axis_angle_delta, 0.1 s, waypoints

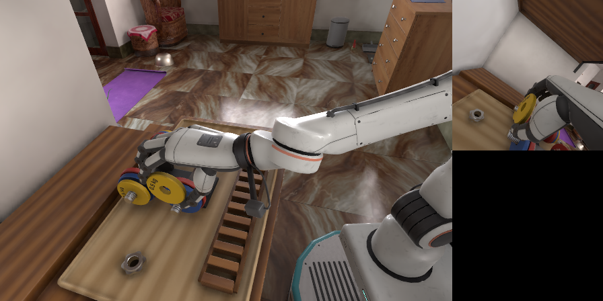R 674 3 176, 47 -16 -87, 82 -28 49, 89, tips 33 26 179, 33 126 179, 6 146 178, -18 148 173, -42 151 143. Base. Camera 543 379 596, 2 -76 -65, -100 1 -4

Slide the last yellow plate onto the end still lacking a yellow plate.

position: 0.9 0.7 -7.7; rotation: 0.45 0.89 0.03 2.3; gripper: 7.3; thumb: 0.1 1.6 -0.2; index: -0.1 -1.5 0.0; middle: 0.0 0.0 0.0; ring: 0.0 0.0 0.0; little: 0.0 0.0 0.0
base: 0.0 0.0 0.0
